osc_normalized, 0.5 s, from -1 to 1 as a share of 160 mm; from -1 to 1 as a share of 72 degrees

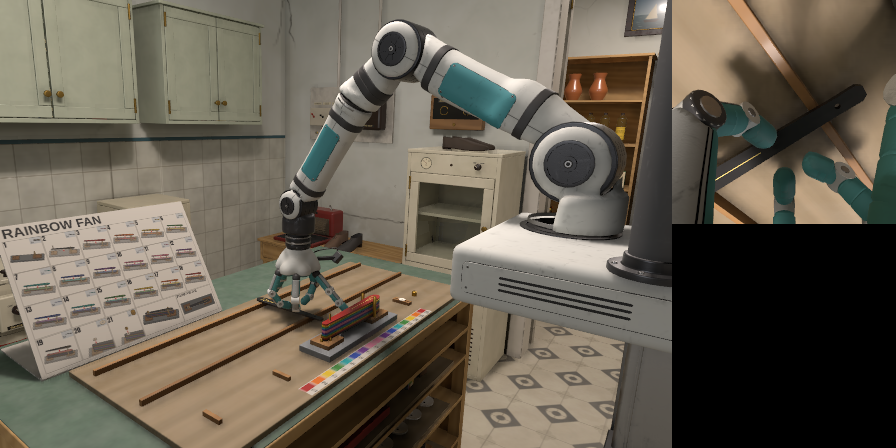R 629 -8 39, 0 0 -100, 0 100 0, 30, tips 0 -23 133, 113 -37 129, 13 18 133, -13 19 133, -108 -35 134. Base. Camera -70 803 480, 58 -79 -21, -81 -59 2

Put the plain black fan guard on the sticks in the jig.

[-0.018, 0.002, -0.095, -0.003, -0.002, 0.001, 0.80, 0.000, 0.039, -0.009, -0.007, -0.001, 0.007, -0.023, -0.033, -0.004, 0.026, -0.035, -0.008, 0.001, 0.002, 0.006, 0.000, 0.000, 0.000]
